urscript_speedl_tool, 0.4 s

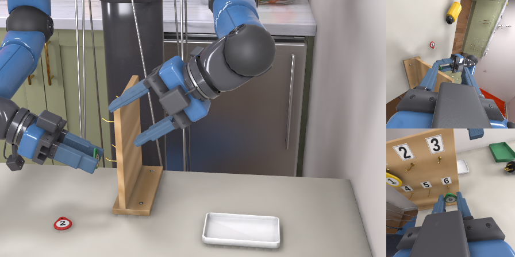R -181 492 935, 91 41 -10, -11 1 -99, 30. L -100 378 848, -82 56 12, -55 -83 9, 58. Camera 590, 0 42 91, 100 0 0

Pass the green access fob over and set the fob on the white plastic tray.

speedl(in_tool([0.129, 0.116, -0.150, -0.04, 0.52, -0.01]), a=5) # right
rq_move(254) # right
speedl(in_tool([0.014, 0.132, 0.098, -0.25, -0.01, -0.02]), a=5) # left
rq_move(98) # left
